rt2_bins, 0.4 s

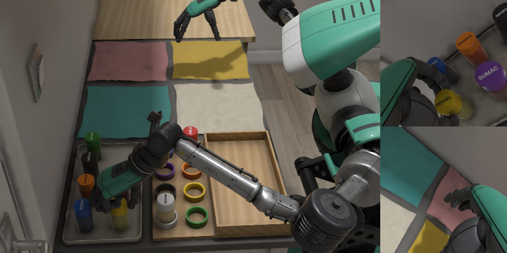R 497 -283 161, 0 0 -100, 100 0 0, 96, tips 15 -12 123, 21 106 124, 4 106 125, -13 107 122, -28 104 102. L 713 290 74, 0 0 -100, -100 0 0, 37, tips 15 -20 125, 24 -72 125, 6 -73 125, -10 -40 66, -21 -39 60. Base. Camera 617 1008 863, -6 -78 -63, -100 7 1

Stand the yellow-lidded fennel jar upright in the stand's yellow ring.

0 128 128 128 128 128 128 0 128 128 128 128 128 128 128 128 128 128 128 128 128 128 128 128 128 128 128 128 128 207 128 122 127 128 131 127 128 131 127 128 128 128 128 128 128 128 128 128
